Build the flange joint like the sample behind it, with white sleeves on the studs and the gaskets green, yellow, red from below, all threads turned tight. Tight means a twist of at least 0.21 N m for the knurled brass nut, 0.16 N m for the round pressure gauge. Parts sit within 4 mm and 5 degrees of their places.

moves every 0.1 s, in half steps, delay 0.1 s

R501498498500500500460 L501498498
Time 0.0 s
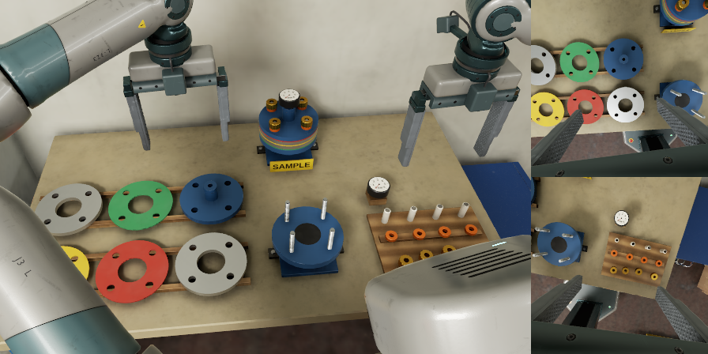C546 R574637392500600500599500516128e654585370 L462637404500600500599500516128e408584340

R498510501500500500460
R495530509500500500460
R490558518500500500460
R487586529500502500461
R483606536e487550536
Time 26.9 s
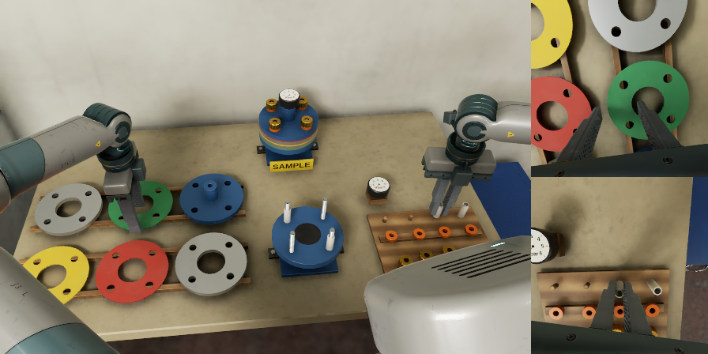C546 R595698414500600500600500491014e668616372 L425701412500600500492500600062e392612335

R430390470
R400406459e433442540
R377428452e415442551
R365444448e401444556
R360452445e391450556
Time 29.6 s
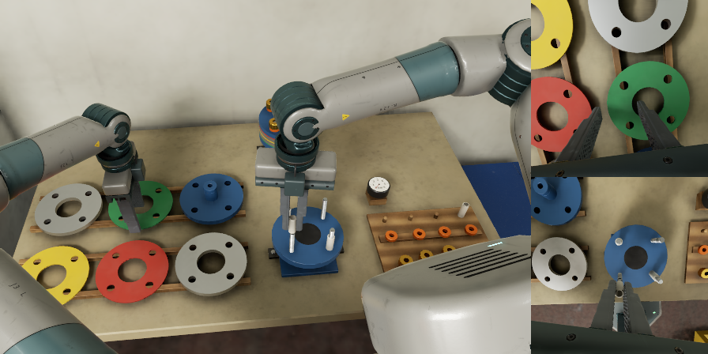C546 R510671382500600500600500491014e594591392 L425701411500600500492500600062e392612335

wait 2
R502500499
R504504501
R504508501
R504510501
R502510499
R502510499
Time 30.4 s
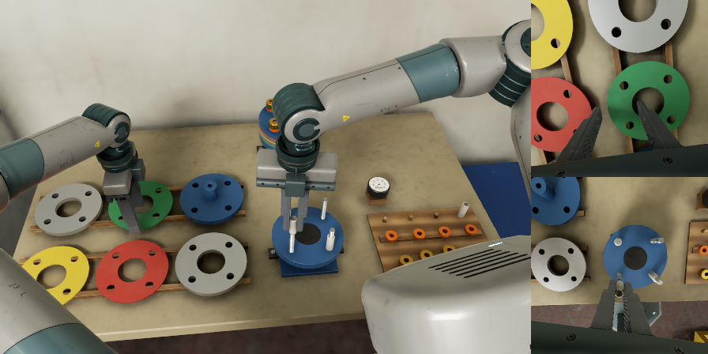C546 R511672382500600500600500491014e594592393 L425701412500600500492500600062e393612335

R502510499
R502506499
hold
hold
hold
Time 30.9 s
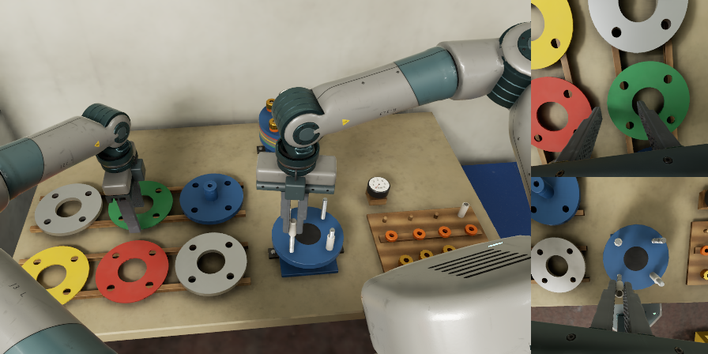C546 R510674382500600500600500491014e594592393 L425701411500600500492500600062e393612335

R502516499
R502534499
R502552499
R502560499
R502560499
R502554499e493530510
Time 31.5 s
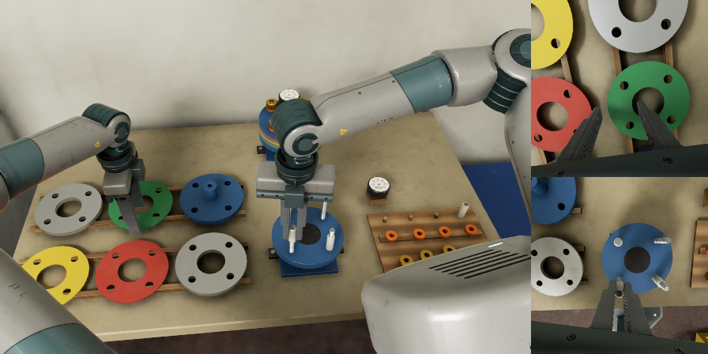C546 R510681382500600500600500490014e593598395 L425701411500600500492500600062e393612335

R502542499
R502526499500500500511
hold
R502506499
hold
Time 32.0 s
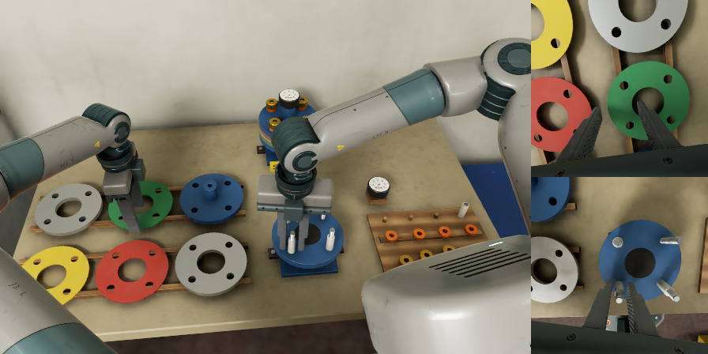C546 R510688383500600500600500491025e592600396 L425701412500600500492500600062e393612336

hold
hold
R503472497
R503444497
R504404499
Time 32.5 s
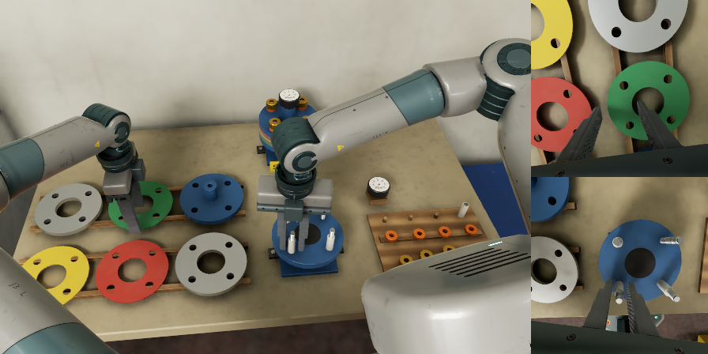C546 R511685382500600500600500490025e592599395 L425701412500600500492500600062e393612335

R512380502e524438478
R543384511e553440477
R577408522500502500506
R611452534500504500500
R632492540500506500500
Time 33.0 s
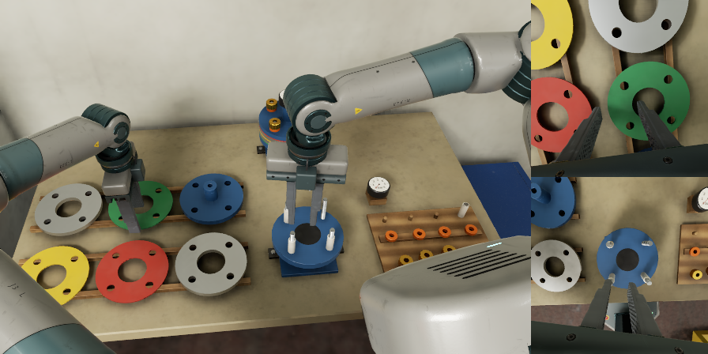C546 R519667385500600500599500490031e603589391 L425701411500600500492500600062e393612335

R641520543500506500500e639528490
R645534545500506500500e638536486
R645536545500506500500e639538478
R645538545500506500500
R645538545501506498500
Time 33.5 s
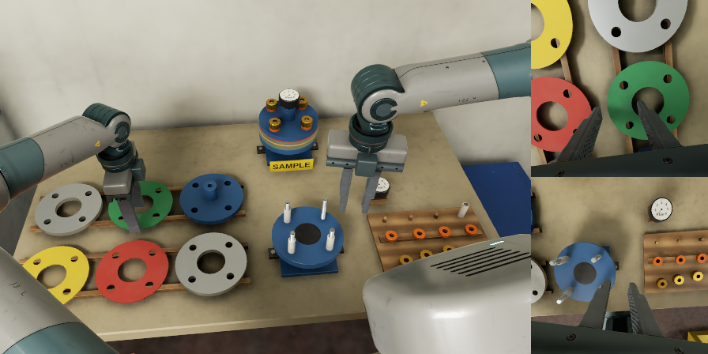C546 R546672394499600500599501486031e630595388 L425701412500600500492500600062e392612335

R645540545501506498500
R645538545501506498500e621546453
R645538545501506498500e616546448
R645538545501506498500e612542442
R645538545500506500500e604546440
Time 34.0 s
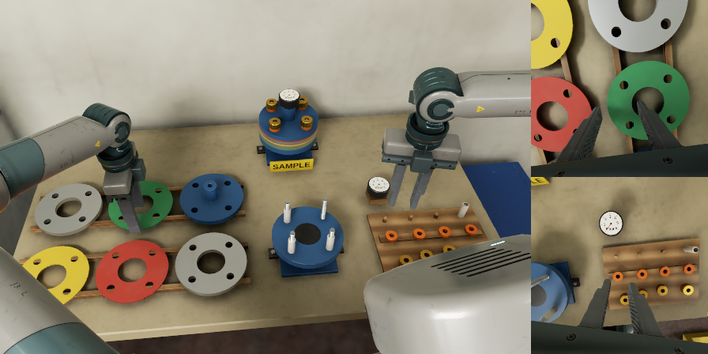C546 R573680403500600500598500482031e654604379 L425701412500600500492500600062e392612335

R645540545500506500500e597544438
R645540545500506500500
R643540544501506498500
R636542542501506498500
R611542534
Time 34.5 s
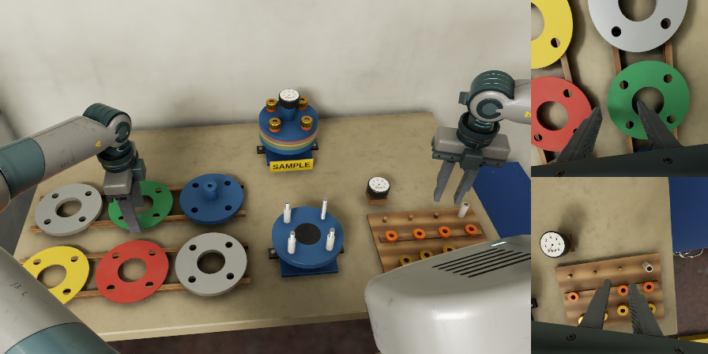C546 R600687412499600499598501478031e672613367 L425701412500600500492500600062e392612335

R582540525
R548530515
hold
R508506500
hold
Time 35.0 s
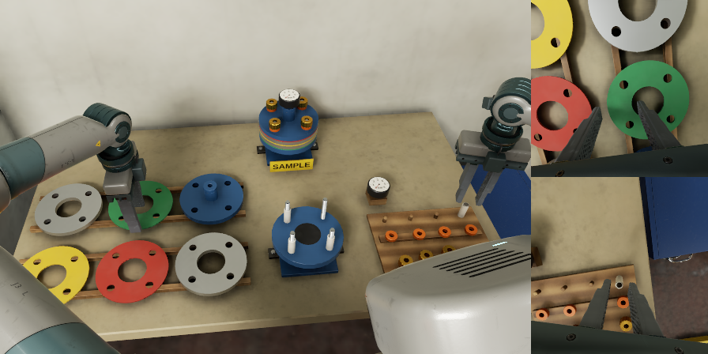C546 R611693416500600499597500477031e677617363 L425701412500600500492500600062e393612335

hold
hold
hold
hold
R497496497
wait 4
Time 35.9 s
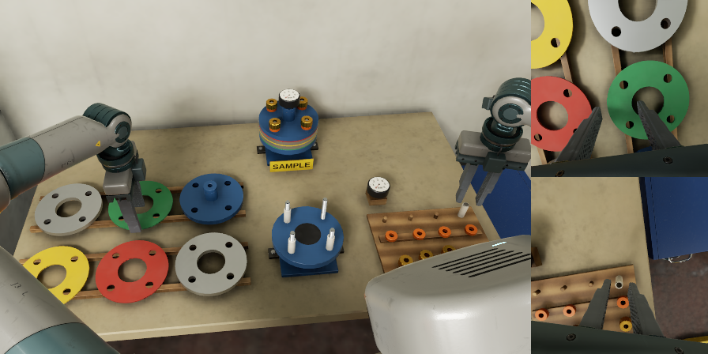C546 R610693415500600500597500477031e677617363 L425701412500600500492500600062e393612336

R499516498
R497534497
R497548497500502500500e495514509
R499550498e493512510
R501538498e496510507
R501524498
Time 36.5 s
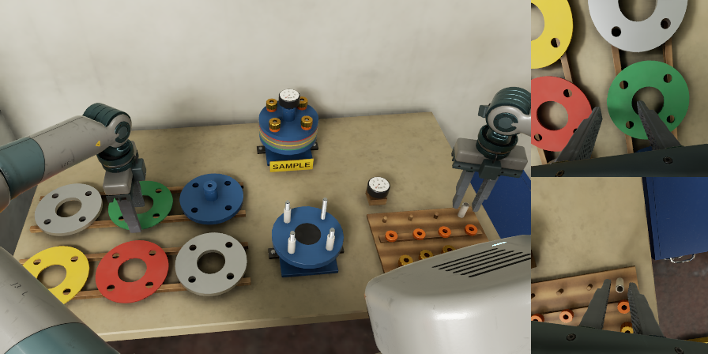C546 R610700415500600499597500477031e676619364 L425701412500600500492500600062e393612335

hold
R499504498
hold
R499500498502500501479
hold
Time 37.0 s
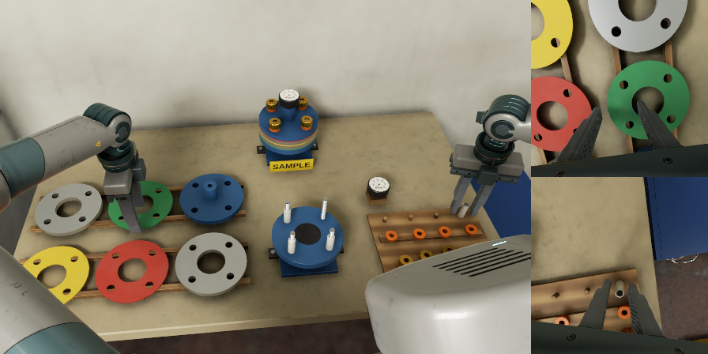C546 R610702415500600500597500476026e676620364 L425701412500600500492500600062e393612336

hold
R501500498500500500495
R501500498500500500495
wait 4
R501476498
R498450499
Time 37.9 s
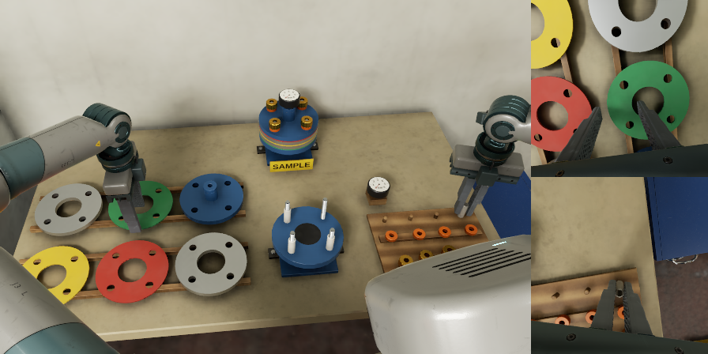C546 R610702415500600500597500476014e677620364 L425701412500600500492500600062e393612336

R486414498
R467392492
R435394488e462446528
R405410483e442444547
R381434480e422448562
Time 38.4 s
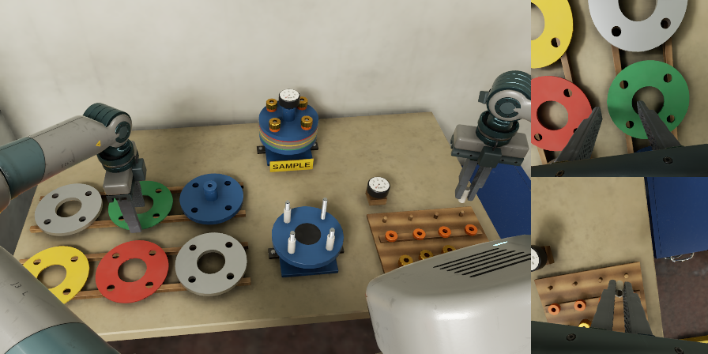C546 R603685414500600501597500476014e673612366 L425701411500600500492500600062e393612336

R365450477e410452569
R359460476
R357464475
R357468475
R357468475e385462561
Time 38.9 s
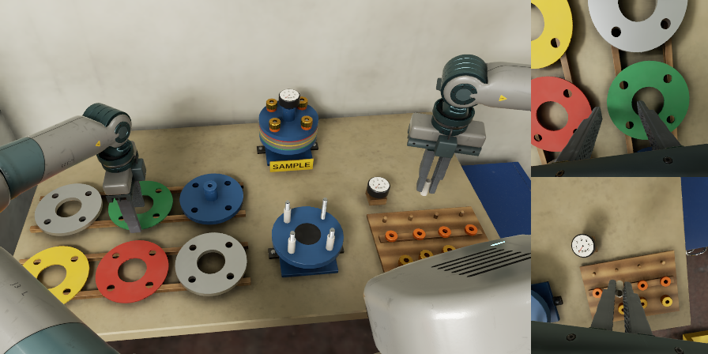C546 R576677411501600500597500476014e655604379 L425701412500600500492500600062e393612336

R357468475
R355468474
R356468477
R357468475e368470541
R359472476e366472534
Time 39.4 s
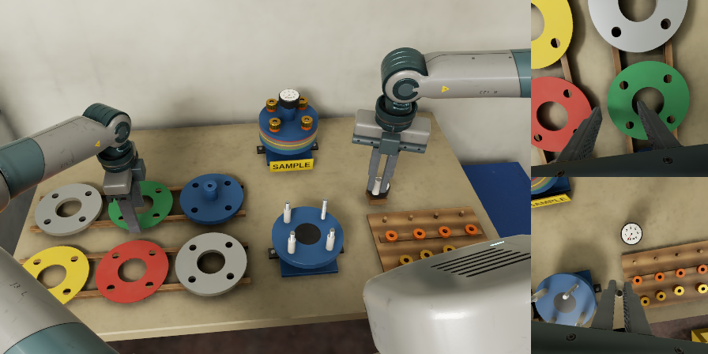C546 R549671406501600500597499476014e632597388 L425701412500600500492500600062e392612335

R365476475e372476528
R391492481e395492522
R421506486e424502516
R457512491
R481510494
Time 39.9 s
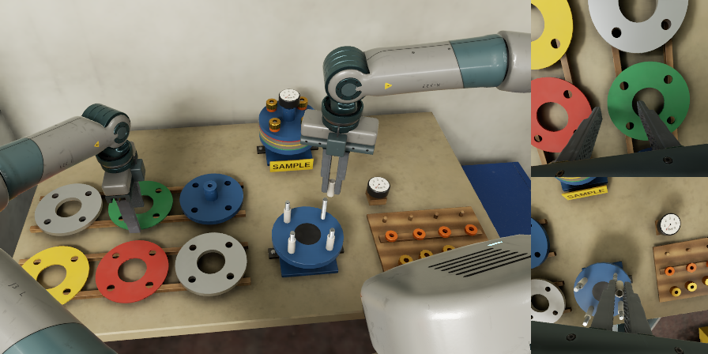C546 R529670403500600500597500476014e613594392 L425701411500600500492500600062e392612335

hold
hold
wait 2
R502498499
hold
R504498499
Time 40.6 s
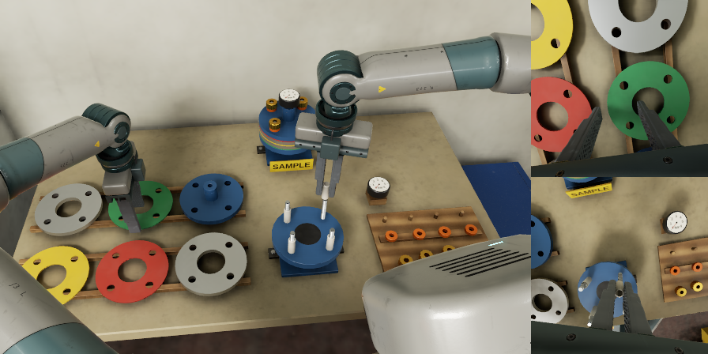C546 R528671403500600500597500476014e612594393 L425701411500600500492500600062e392612335

R506498500
hold
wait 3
R501500498
R501504496
R503508497
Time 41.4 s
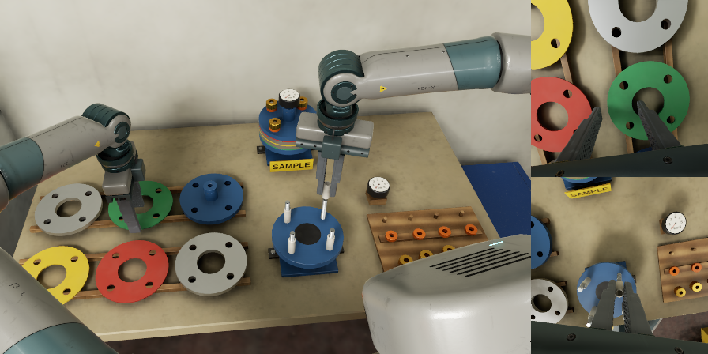C546 R528671403500600500597500476014e612595393 L425701411500600500492500600062e392612335

R503510497
R502512499
R502512499
R502510499
hold
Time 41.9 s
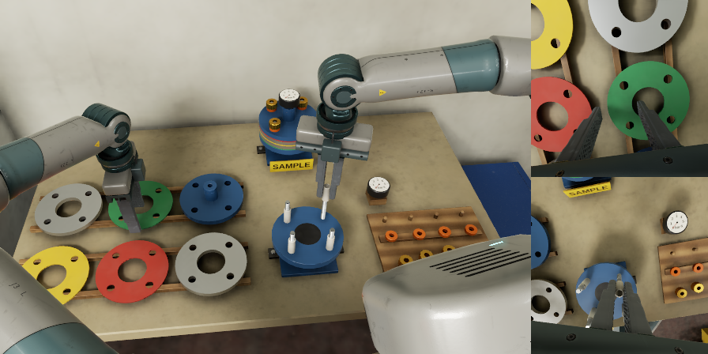C546 R528673403500600500597500476014e612596393 L425701411500600500492500600062e392612335

hold
hold
hold
R502516499
R502534499
R502550499
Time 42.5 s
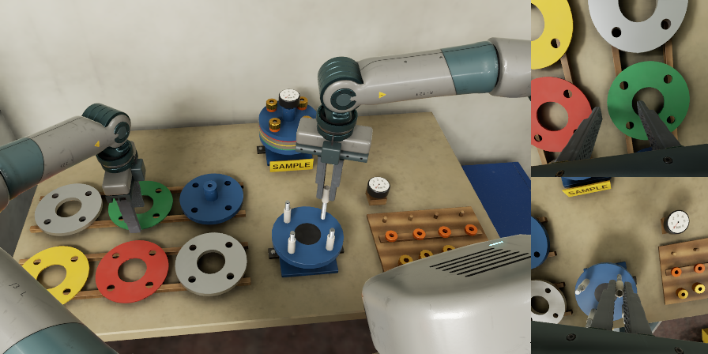C546 R528675403500600500597500476014e612597394 L425701411500600500492500600062e392612335

R502556499
R502558499
R502554499e491528510
R503540497
R503526497500500500511
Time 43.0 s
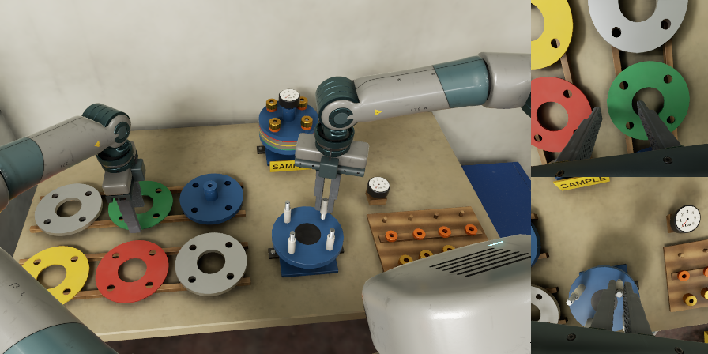C546 R528685403500600500597500476014e612603395 L425701412500600500492500600062e392612335

hold
R501506498
hold
hold
R502498499
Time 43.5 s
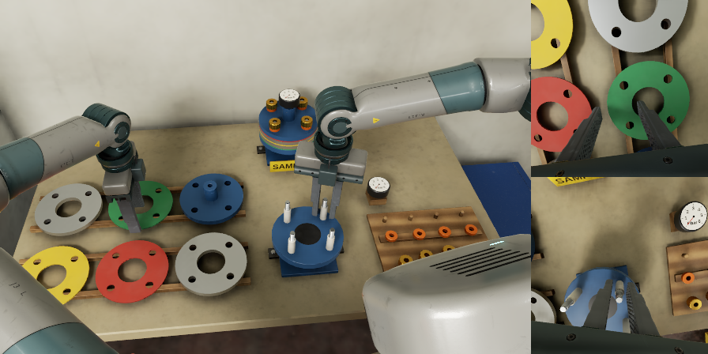C546 R528688403500600500597500476025e611603396 L425701411500600500492500600062e392612335

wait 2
L502510501
L500522500
L500526500
L500520500
L502510499
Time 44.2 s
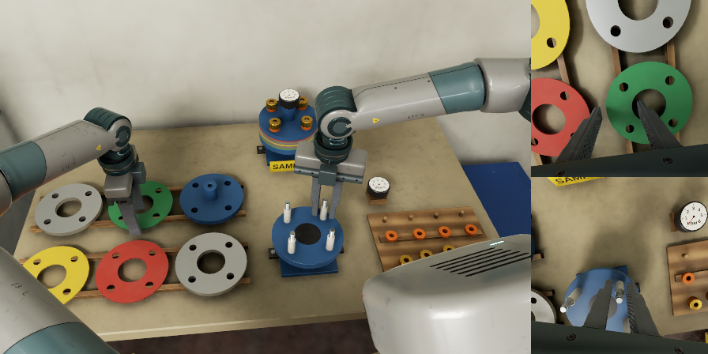C546 R528688403500600500597500476025e611603396 L425705412500600500492500600062e393613336

hold
hold
L502498499500500500479
hold
L502498499
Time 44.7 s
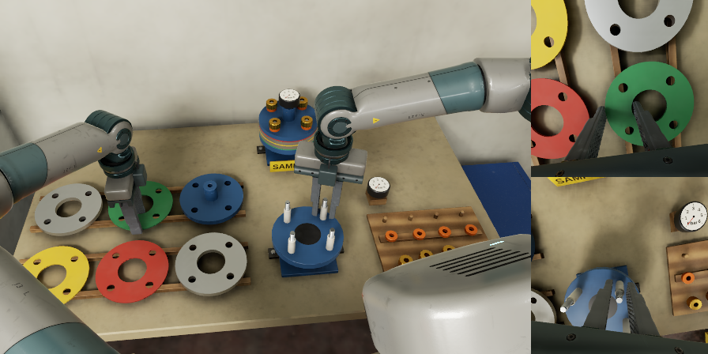C546 R528688403500600500597500476025e611603396 L425705412500600500492500600047e393614336

hold
hold
L502498499500500500490
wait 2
R502476499 L507476496
R502450499 L517452493
R502412499 L545426484
R509386499 L573414474
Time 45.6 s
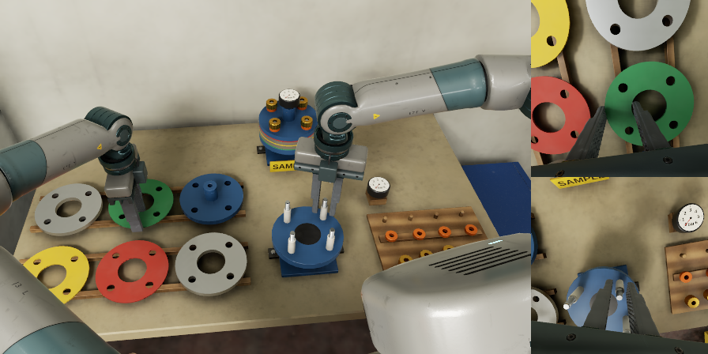C546 R528682403500600500597500476025e612601395 L427701411500600500492500600047e393612336

R530376499 L600414466e520450508
R558380503500500500526 L617422459e530446518
R591406509e581460466 L627432455
R617434513e605478463 L631438454
R636460514e619496461 L634442453
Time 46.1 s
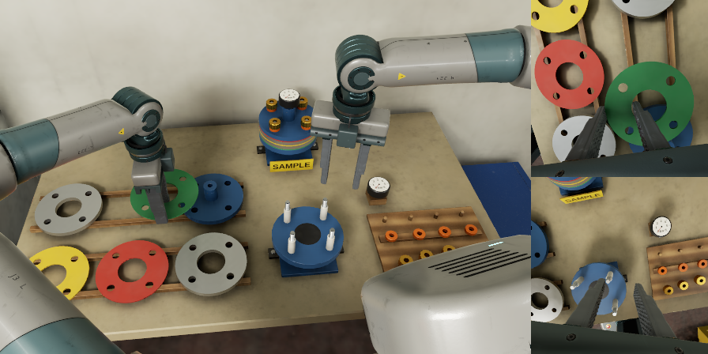C546 R539662405500600500597500476051e623591389 L447686404500600500492500600047e397601338

R644474515e624510458 L636446454
R646480515e622518456 L636446454
R646480515e620520451 L636448452
R646482515e615522447 L636452452
R646482515e607522443 L637460450
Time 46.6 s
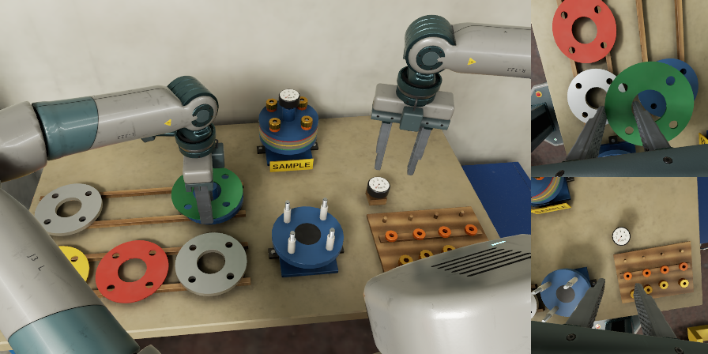C546 R566658408499600500597501476051e647593380 L473677396500600500492500600047e408592344

R644486515e602526441 L639468450
R636490514e590528444 L639476450
R612500511 L641484451
R584508507 L639488449
R549510503 L639494450
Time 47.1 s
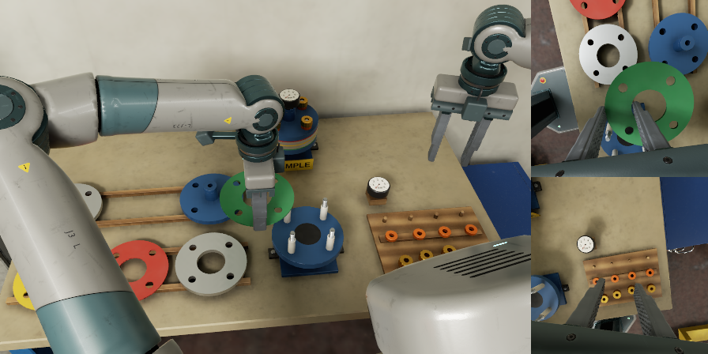C546 R590657411499600500597501476051e664599370 L500672387500600500492500600047e424584354

L632500453e607476547
L607508459
L581516468
R499498498 L546514479
L522510488
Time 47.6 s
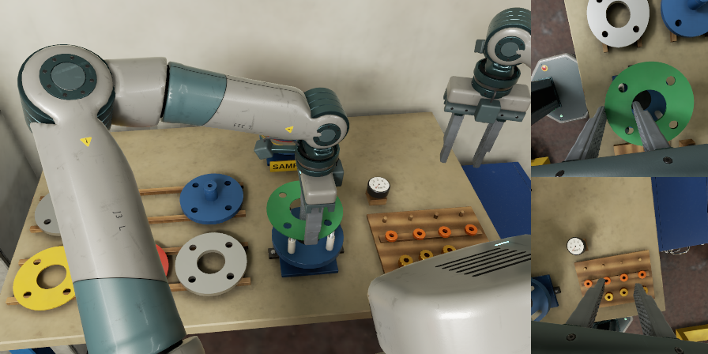C546 R594658411500600500597500476051e666600368 L520674380500600500492500600047e441581361

hold
hold
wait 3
R497498497 L496498499
R495498496 L494500498
hold
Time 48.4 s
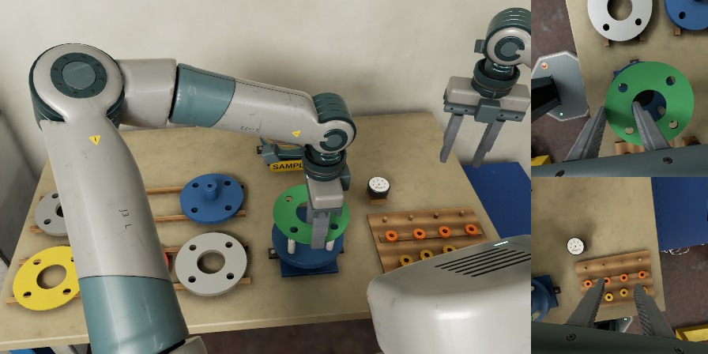C546 R593658411500600500597500476051e666600368 L521675380500600500492501600047e442581361

hold
hold
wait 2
L499502498502500501500
L499506498
L499510498
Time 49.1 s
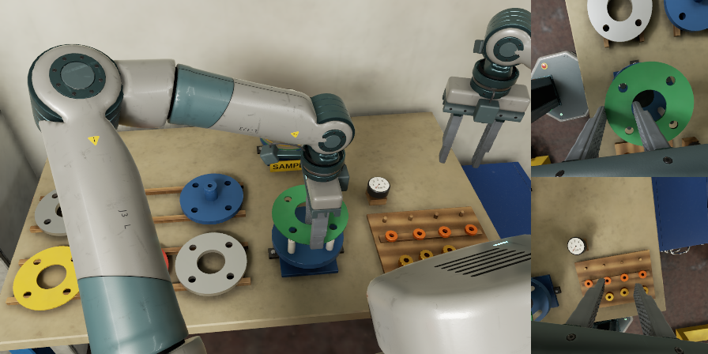C546 R593658411500600500597500476051e666600368 L520675380500600500492500600047e442581361

L499512498
L499514498
L499514498
L499514498
L499512498
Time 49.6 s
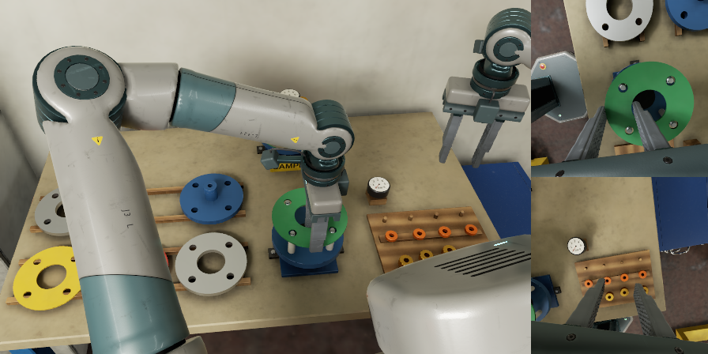C546 R593658411500600500597500476051e666600368 L520678380500600500492500600047e442583362

L499512498
L499514498
L497514497
L497514497
L497512497
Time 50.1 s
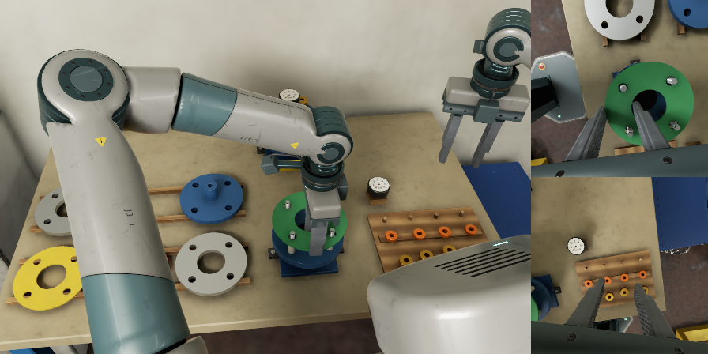C546 R593658411500600500597500476051e666600368 L520681380500600500492500600047e442584363

L498512499
L498510499
hold
hold
hold
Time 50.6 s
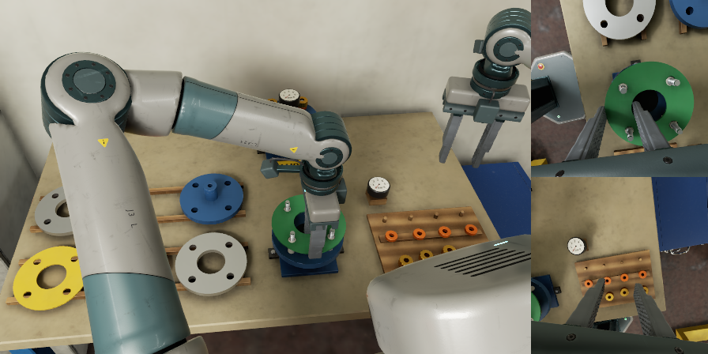C546 R593658411500600500597500476051e666600368 L520683380500600500492500600047e442585364

hold
L499514498
L499530498
L499544498
L499546498
L499536498e507520512
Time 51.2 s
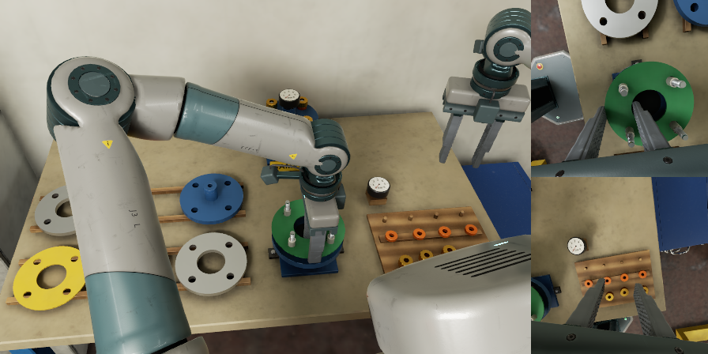C546 R593658411500600500597500476051e666600368 L520688380500600500492500600047e443589366

L499524496500500500511e506512508
L499512498
hold
hold
hold
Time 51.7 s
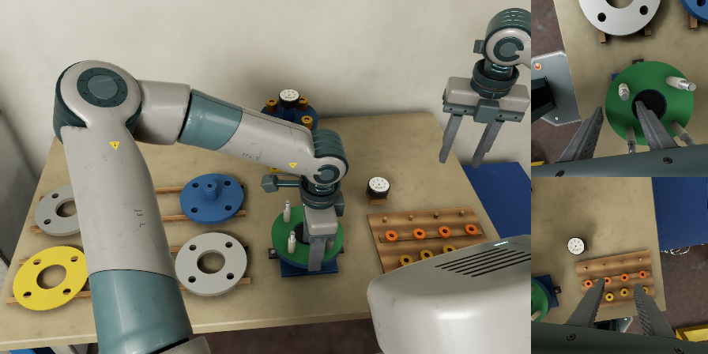C546 R593658411500600500597500476051e666600368 L520692380500600500492500600058e444590367

hold
L499472498
L499442498
L497402497
L491378495e479440460
L459380490e451444447
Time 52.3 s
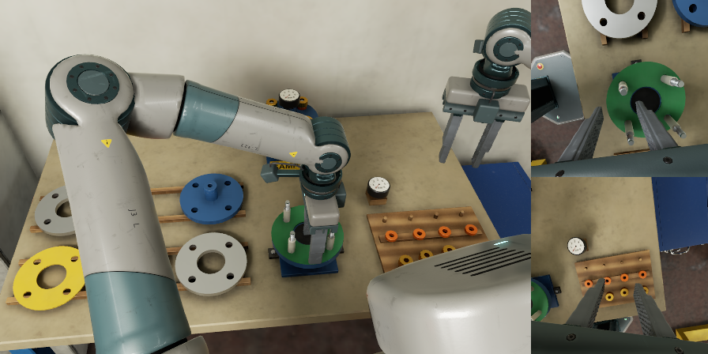C546 R593658411500600500597500476051e666600368 L520681380500600500492500600058e442584363

L426404483500500500504e423458439
L391454475e395490439
L368502472e380518440
L360542472e379542444
L362568472e382556447
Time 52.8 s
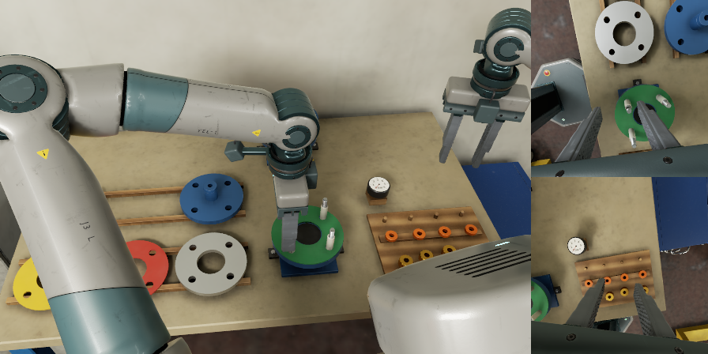C546 R593658411500600500597500476051e666600369 L501672376500600500492500600062e423581351

L370584473e390566450
L377594473e398572450
L382600474e406580452
L390600477e413574450
L410592481
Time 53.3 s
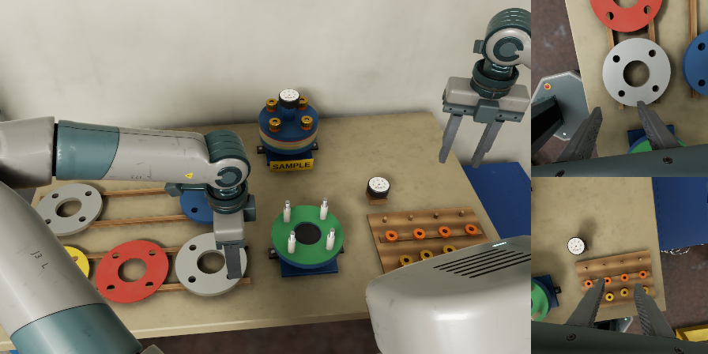C546 R593658411500600500597500476051e666600368 L478689372500600500492500600062e403595341

L434576484
L464550489
R501498498 L483526495
hold
hold
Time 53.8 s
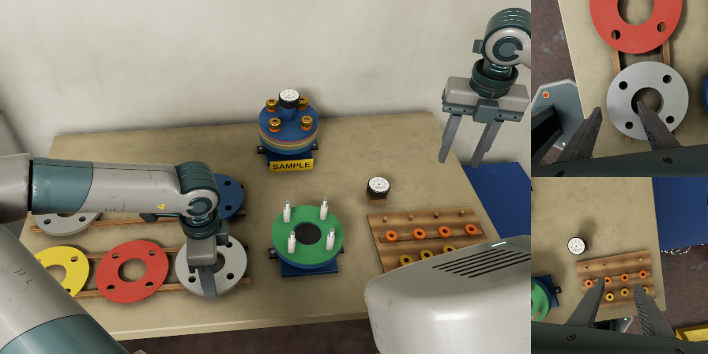C546 R593658411500600500597500476051e666600368 L470700370500600500492500600062e397602338

hold
hold
L501514498
L501530498
L501532498
L501524498
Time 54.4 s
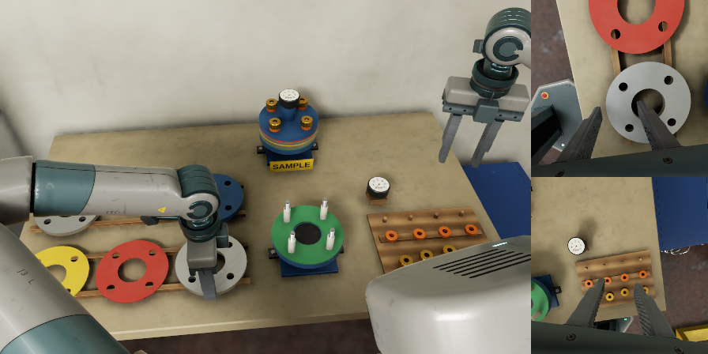C546 R593658411500600500597500476051e666600369 L470703370500600500492500600062e397604339

L500512500
hold
hold
L499500498500500500468
hold
